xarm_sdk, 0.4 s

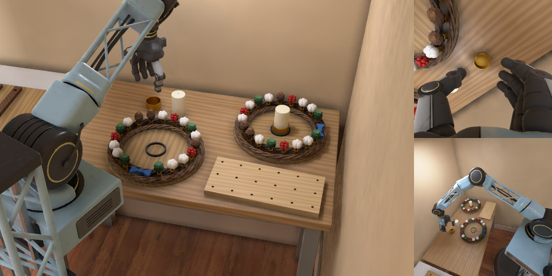R 799 323 120, 0 0 -100, 37 93 0, 72, tips 0 -49 176, 30 46 178, 0 46 178, -30 46 178. Base. Camera -499 -821 1271, 63 44 -64, 57 -82 1
arm.set_servo_cartesian([799.1, 323.3, 119.9, -180.0, -0.2, 158.0])
arm.set_gripper_position(402)
arm.move_thumb(0.0, -49.4, 176.1)
arm.move_index(30.3, 46.1, 177.9)
arm.move_middle(0.0, 45.9, 178.3)
arm.move_ring(-30.3, 46.1, 178.0)
base.move(0.0, 0.0, 0.0)

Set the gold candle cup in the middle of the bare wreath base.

arm.set_servo_cartesian([799.8, 319.2, 55.1, -179.9, -0.3, 158.0])
arm.set_gripper_position(403)
arm.move_thumb(0.0, -48.6, 176.1)
arm.move_index(30.3, 46.9, 178.2)
arm.move_middle(0.0, 46.8, 178.4)
arm.move_ring(-30.3, 46.6, 178.2)
